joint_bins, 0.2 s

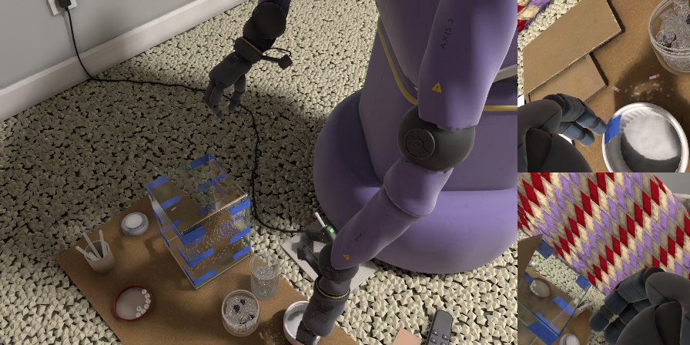R joints 55 15 -85 87 -14 -45 64, 518 46 342, 16 11 -98, 79 58 20, 22, tips 16 21 105, 26 59 106, 7 59 106. L joints 29 25 -47 30 12 -22 92, 323 416 92, -28 -27 -92, -49 -78 38, 83, tips 17 11 104, 26 -92 107, 7 -92 107. Torso joints 16. Camera 457 747 942, -1 -65 -76, -100 2 0

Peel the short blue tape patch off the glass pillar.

128 128 128 128 128 128 128 68 128 128 128 128 128 128 128 128 128 128 128 128 128 128 128 128 255 128 128 128 128 128 128 128 128 128 128
